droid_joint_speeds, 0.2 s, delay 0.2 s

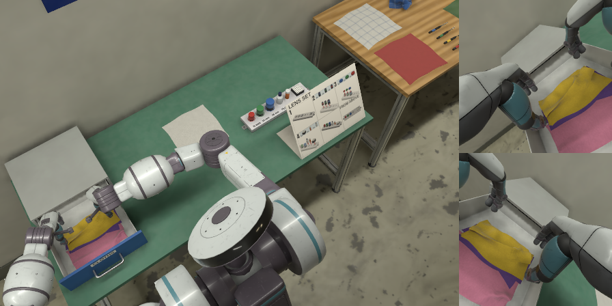R joints 101 4 -89 91 41 -83 80, 707 263 142, 0 0 -100, 99 15 0, 70, tips 21 13 153, 30 103 155, 6 103 154. L joints 96 77 -84 106 67 -47 27, 708 452 141, 0 0 -100, -99 16 0, 70, tips 21 -12 153, 30 -103 154, 5 -103 154. Torso joints 473. Base. Camera -260 201 1742, 46 -27 -85, -57 -82 -5

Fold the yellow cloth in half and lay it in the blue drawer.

[-0.04, -0.02, -0.01, -0.13, -0.03, 0.09, -0.06, 0.60, 0.000, 0.032, 0.000, 0.000, -0.037, 0.000, 0.000, -0.034, 0.000, 0.00, 0.01, 0.00, 0.01, 0.00, 0.00, 0.00, 0.41, 0.000, 0.000, 0.000, 0.000, 0.000, 0.000, 0.000, 0.000, 0.000, 0.000, 0.000, 0.000, 0.00]
